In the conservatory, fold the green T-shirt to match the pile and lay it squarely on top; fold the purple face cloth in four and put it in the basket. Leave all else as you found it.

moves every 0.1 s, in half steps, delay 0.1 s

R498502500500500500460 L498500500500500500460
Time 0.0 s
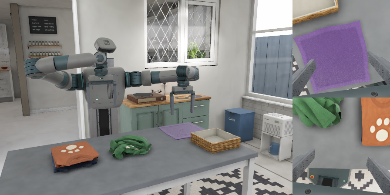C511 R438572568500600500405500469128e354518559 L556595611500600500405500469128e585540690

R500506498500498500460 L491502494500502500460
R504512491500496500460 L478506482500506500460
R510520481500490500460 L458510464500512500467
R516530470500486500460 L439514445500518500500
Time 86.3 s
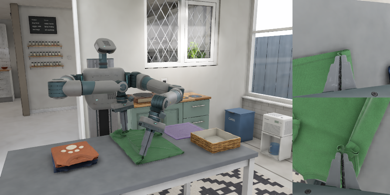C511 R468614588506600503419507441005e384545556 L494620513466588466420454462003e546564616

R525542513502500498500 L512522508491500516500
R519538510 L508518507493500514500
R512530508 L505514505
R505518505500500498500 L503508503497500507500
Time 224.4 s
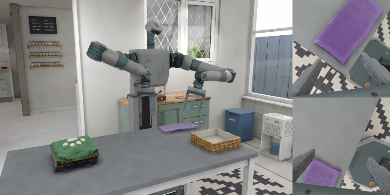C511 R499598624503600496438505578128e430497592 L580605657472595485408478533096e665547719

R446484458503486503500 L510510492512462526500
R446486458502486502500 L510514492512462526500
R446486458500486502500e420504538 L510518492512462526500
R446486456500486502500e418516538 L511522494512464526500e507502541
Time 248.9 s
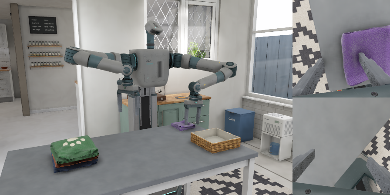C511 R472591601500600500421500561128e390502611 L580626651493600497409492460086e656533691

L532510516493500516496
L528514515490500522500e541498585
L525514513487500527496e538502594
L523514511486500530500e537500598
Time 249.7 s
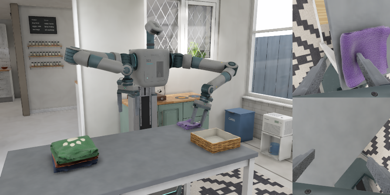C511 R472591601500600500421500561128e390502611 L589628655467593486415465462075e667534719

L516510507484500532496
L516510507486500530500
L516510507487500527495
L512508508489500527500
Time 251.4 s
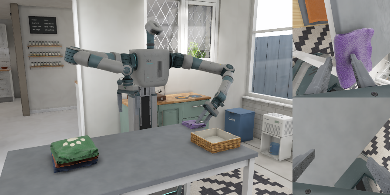C511 R472591601500600500421500561128e390502611 L594629657436571471435430471045e670540742

L494496499502500498490
L491496498500500500490
L491498498500500500490
L491496498
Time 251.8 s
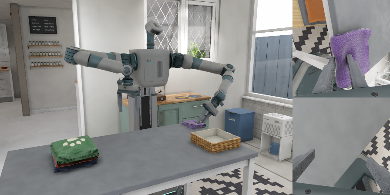C511 R472591601500600500421500561128e390502611 L593628656437572472434430470028e670539741

L494496499500500500490
L491496498500500500490e502490489
L494496499502500498492
L494498499502500498492
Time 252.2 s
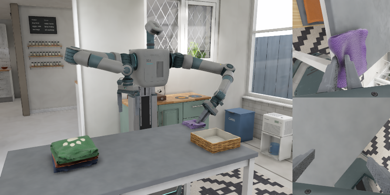C511 R472591601500600500421500561128e390502611 L592627656436571471435430471016e670539741

L496500499500500498493
L496502499500500500493
L496502499500500500493
hold
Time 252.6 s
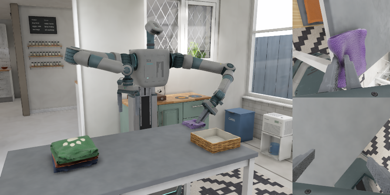C511 R472591601500600500421500561128e390502611 L591626656437572471434431470014e670538740

hold
hold
L498492500
L498478500
L500460500
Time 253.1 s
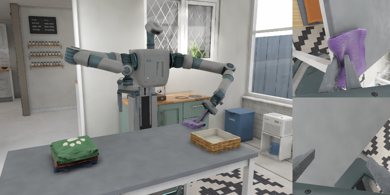C511 R472591601500600500421500561128e390502611 L591625656437572472434431470014e670538740

L502446500
L503434497500502502500
L505426493
L504418483500502500500
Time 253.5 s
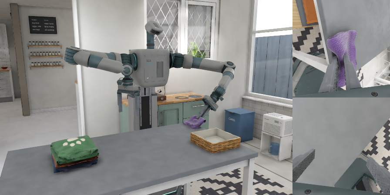C511 R472591601500600500421500561128e390502611 L592616655437572472434431471014e671534742

L505418474e507456492
L505420466e504460483
L504424460
L505434456500500498500
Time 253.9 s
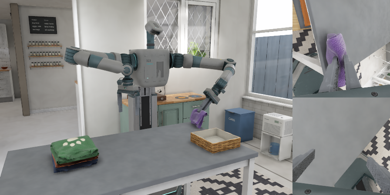C511 R472591601500600500421500561128e390503611 L593603651437572472434431471014e672528742

L506444452
L507454447502500498500
L506460441
L506466433
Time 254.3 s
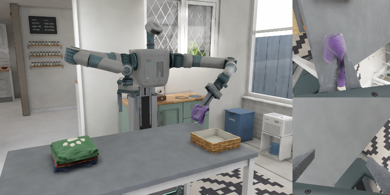C511 R472591601500600500421500561128e390502611 L594593642438573473433432470014e672525736

L505470427500500498500
L504472421e489484429
L503474418499498496500e486478423
L502478414
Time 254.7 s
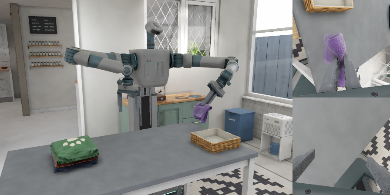C511 R472591601500600500421500561128e390502611 L595588630438574473432432470014e670523726

L504482413
L504486413500500498500
L504492415502500498500
L505496417
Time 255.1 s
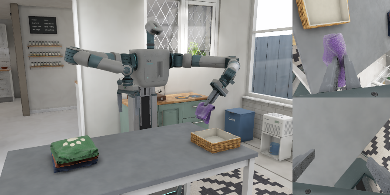C511 R472591601500600500421500561128e390502611 L596585615439575473432433470014e667522714

L505500419
L506500421e468500427
L508502421e466496426
L508502421e465494430
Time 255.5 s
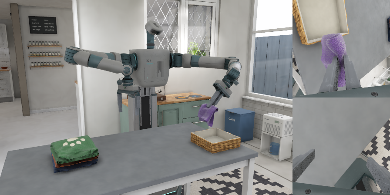C511 R472591601500600500421500561128e390502611 L597585602439575474431434469014e663523701

L508504421499498496500e459504425
L507502419e458504429
L507504419e454506426
L507506419e449508425
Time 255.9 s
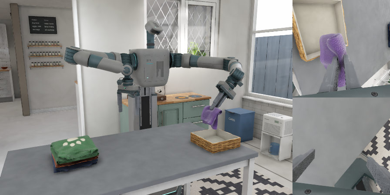C511 R472591601500600500421500561128e390502611 L598585588440576474431435469014e657523690

L507506419e443510422
L506508425e441510423
L506510431e443508432
L507510445
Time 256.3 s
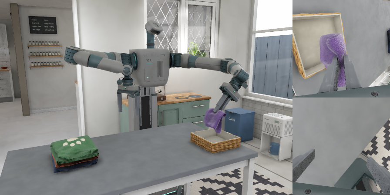C511 R472591601500600500421500561128e390502611 L599586575440576474431435469014e648525678

L505506458
L503502475500500498500
L502502489
hold
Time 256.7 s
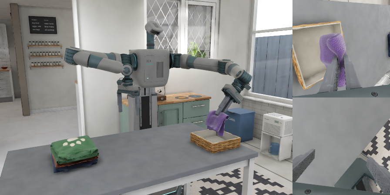C511 R472591601500600500421500561128e390503611 L600587567441576474430435469014e641526671

hold
hold
hold
hold
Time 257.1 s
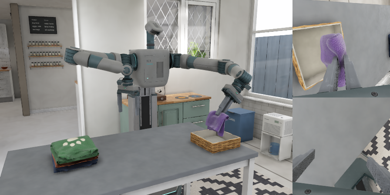C511 R472591601500600500421500561128e390503611 L600587567441576474430435469014e641526670

L499500504
hold
hold
hold
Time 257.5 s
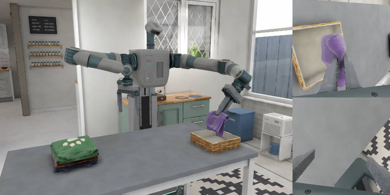C511 R472591601500600500421500561128e390503611 L600587567441576474430435469014e641526670

L501500504
hold
hold
hold
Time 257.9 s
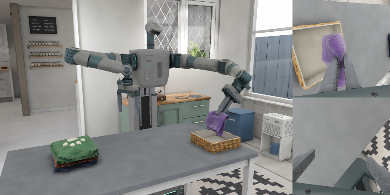C511 R472591601500600500421500561128e390503611 L600587567441576474430435469014e641526670

hold
hold
hold
hold
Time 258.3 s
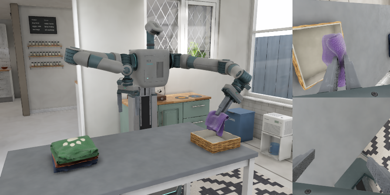C511 R472591601500600500421500561128e390503611 L600587567441576474430435469014e641526670

hold
hold
L496502501501500496500
L489504496504500491500
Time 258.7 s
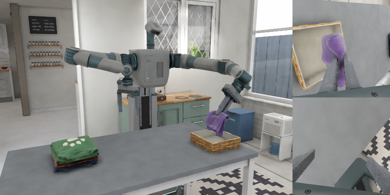C511 R472591601500600500421500561128e390503611 L600587567441576474430436469014e641526670

L480506492507500484500
L473512487508500480500
L468516486511500475500
L466520485511500473500
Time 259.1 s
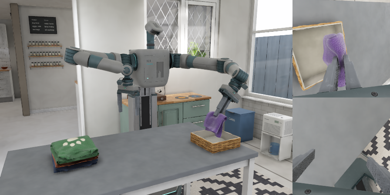C511 R472591601500600500421500561128e390503611 L597588566447582477425443467013e638524667

L466522485512500471500
L468524484510498471500
L468528486511500473500
L469532488510500478500e434488457
